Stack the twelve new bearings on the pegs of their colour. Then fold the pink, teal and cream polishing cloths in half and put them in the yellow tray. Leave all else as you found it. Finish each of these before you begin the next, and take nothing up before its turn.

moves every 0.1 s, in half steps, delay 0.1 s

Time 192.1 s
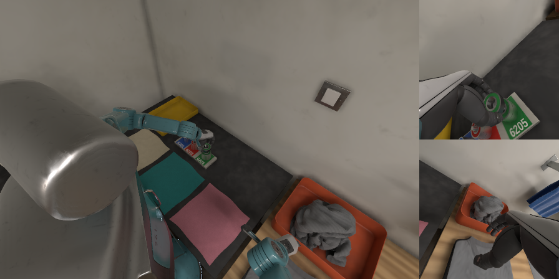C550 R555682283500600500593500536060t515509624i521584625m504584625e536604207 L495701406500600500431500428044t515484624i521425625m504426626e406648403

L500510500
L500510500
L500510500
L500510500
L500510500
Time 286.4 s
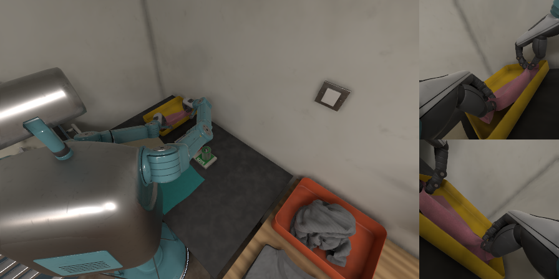C550 R462712491478593531437463568000t516540623i520554625m504555624e488662392 L431713461519588544534536413000t515458622i521444625m504445624e374660377

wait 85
R496500502501502498500 L495500503
R490498505504504498500 L489500509
R482498511505508497500 L480498517
R476498519507510495500 L473498522
R470498522510510495500 L469496526
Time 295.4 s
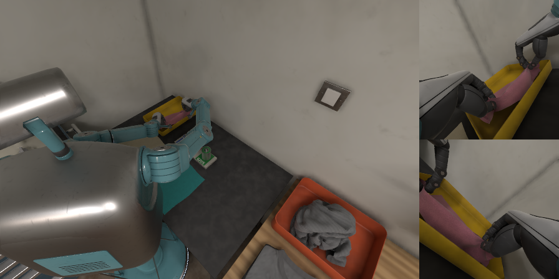C550 R460711493481592534439462570000t516540623i520554625m504555624e488663392 L429713463519588544534536413000t515458622i521444625m504445624e372659377

R470498522510512495500 L468496528
R472498521510512495500 L469496526501500498500
R472496521510512498500 L469498526
R472498521508510497500 L469498526503502500500
R473500522508510497500 L469498526504502498500
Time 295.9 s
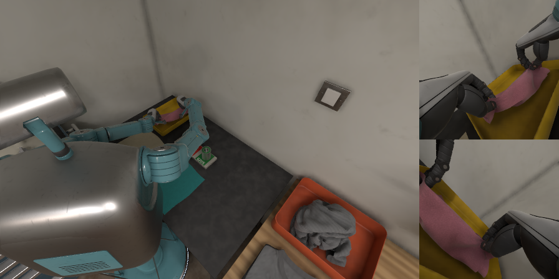C550 R453711499489590543445458572000t516540623i520554625m504555624e483664393 L421712470520588544534536413000t515458622i521444625m504445624e369658379

R472498523508512497500 L468498528504502498500
R473498522508512497500 L469498526504502498500
R480498517507508498500 L479498519504500498500
R487500510504504498500 L485500511504500498500
hold
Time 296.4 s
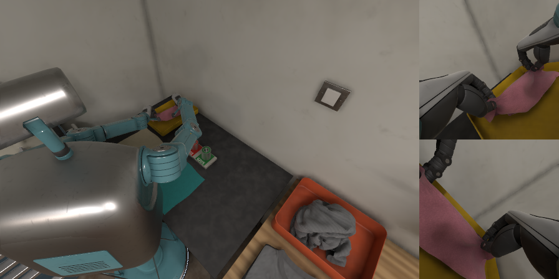C550 R446710505495587549450455574000t516540623i520554625m504555624e475663395 L413712477522586547534538414000t515458622i521444625m504445624e366658380

hold
hold
L500500500
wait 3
R503494500499500502500 L503492500499498502500
R504486498496498502500 L504484498497496503500e499484507
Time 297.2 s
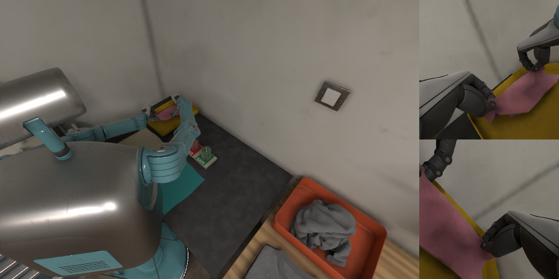C550 R446710505496587550451455574000t516540623i520554625m504555624e474663396 L412712478522585548534539414000t515458622i521444625m504445624e365658380

R507470495493494502500 L508468494495494503500e497478510
R508458494490490502500 L511458491493492505500e497476510
R513448488489490504500 L515448486492492503500
R517446483489490504500 L518444482492492503500
R520446480492494501500e552482495 L521442479493496502500
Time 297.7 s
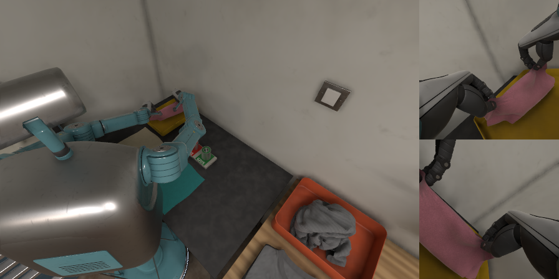C550 R448701503491590543447459574000t516540623i520554625m504555624e480660396 L415701475516588544538536415000t515458622i521444625m504445624e365653383

R522448477493498499500 L525444474494500500500
R527450468493500499500 L526448470494504500500
R531450464493500499500 L529448467493504499500
R534456461494500498500 L531454464493506499500
R537464458494500498500 L535460462493508499500e495474509
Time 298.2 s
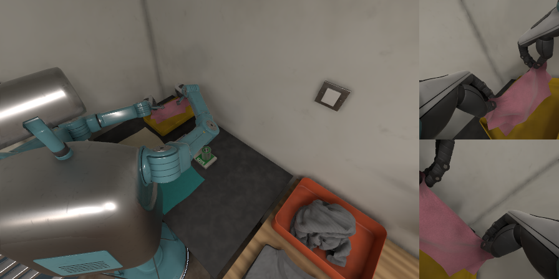C550 R456686493492593537446465576000t516540623i520554625m504555624e498656391 L423686466517591538536530412000t515458622i521444625m504445624e361647386

R536476455494502498500 L534474461493508499500e498470509
R536488455494502498500 L534486461491508498500e502480504
R540494453493504496500 L535494459491510498500e502490501
R543496450493504496500 L535496459490512497500
R543496450494504495500 L535498459490512497500
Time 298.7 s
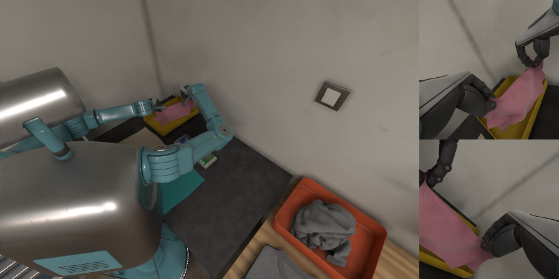C550 R465682482495595532447470579000t516540623i520554625m504554624e508655384 L431682456521593531529524408000t515458622i521444625m504445624e361642387

R539500452493506496500 L535500459489512498500
R537508458494506498500 L534508463489512498500
R533520462494504498500 L529518469490512497500
R528534471 L524530476493510496500
R522540477497500497500 L520538480494508498500
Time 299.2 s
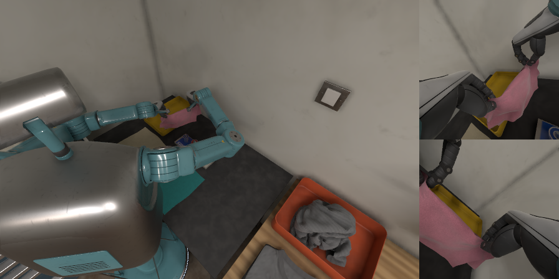C550 R476686469499596528450476583000t516540623i520554625m504554624e521654373 L440685445526595519519514403000t515458622i521444625m504445624e363645386

R514532483497500497500 L515532486497506500500
R508522491 L509520492497504500500
L503510497
R501504498
L500500500
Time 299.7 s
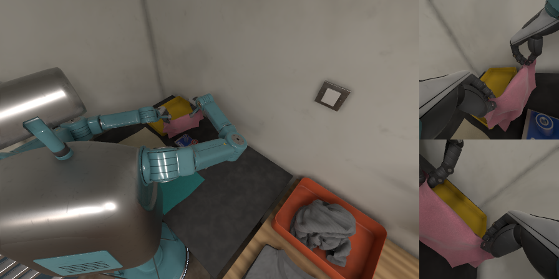C550 R478691467500596526449477583000t516540623i520554625m504554624e522654370 L442690443527595516516512402000t515458622i521444625m504445624e364647385

hold
hold
hold
hold
hold
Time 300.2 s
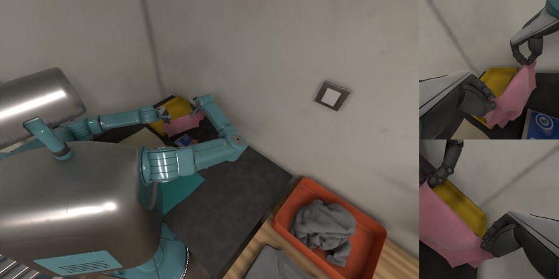C550 R478691467500597526449478583000t516540623i520554625m504554624e522654370 L443690443527595516516512402000t515458622i521444625m504445624e364647385

hold
R499500502
hold
hold
hold
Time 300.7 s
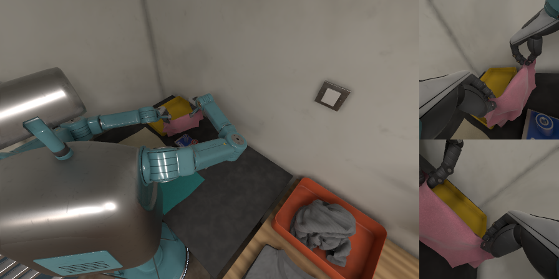C550 R478691467500597526449478583000t516540623i520554625m504554624e522654370 L443690443527595516516512402000t515458622i521444625m504445624e364647385

hold
hold
hold
hold
hold
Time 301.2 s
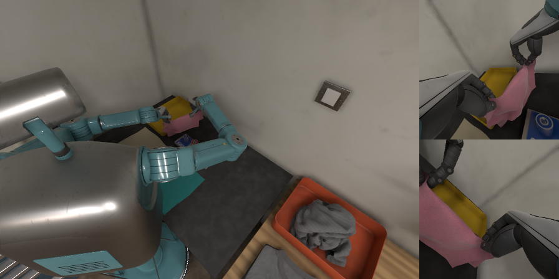C550 R478691467500596526449478583000t516540623i520554625m504554624e522654370 L443690443527595516516512402000t515458622i521444625m504445624e364647385

hold
R499502502 L499504502
R496508505 L497510503501498498500
R492516512502498501500 L495520506
R488522516500496503500 L492526509503498497500
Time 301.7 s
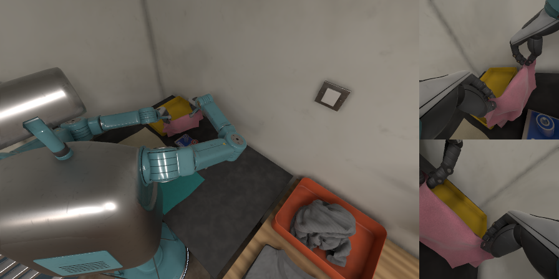C550 R477692468500596526449477583000t516540623i520554625m504554624e521655371 L442692443528595517517512402000t515458622i521444625m504445624e364648385

R485528521502496504500 L488532514504496498500
R481530526503496503500 L486534517504496498500e495512496
R479528527503494503500 L484530518504496498500e497510497
R481524528503494503500 L483526520506494500500e498510496
R480520530503494503500 L482524521506492500500e503510497
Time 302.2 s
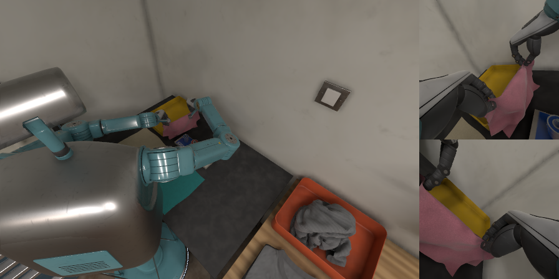C550 R473699474496596528446474580000t516540623i520554625m504554624e516659375 L439700448528594521520515403000t515458622i521444625m504445624e363651384

R477518530502494504500 L481522526507490501500
R475516532502494504500 L479520527509490502500
R475514532505494504500 L478516529509488502500
R475514532505494504500 L475516529509488502500
R474514533505496504500 L475516529509490502500
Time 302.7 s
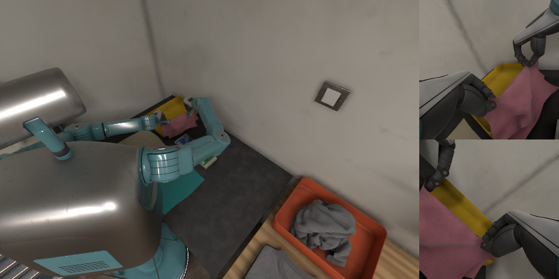C550 R466704482491595530442471576000t516540623i520554625m504554624e507662382 L433705455525592530529522407000t515458622i521444625m504445624e365654383

R473514535503498503500 L474514530509492502500
R473512532503498503500 L474514530509494502500
R471512531506500502500 L474514528509496502500
R471512531507502501500 L474512528507496501500
R471512531508504499500 L471510531507498501500
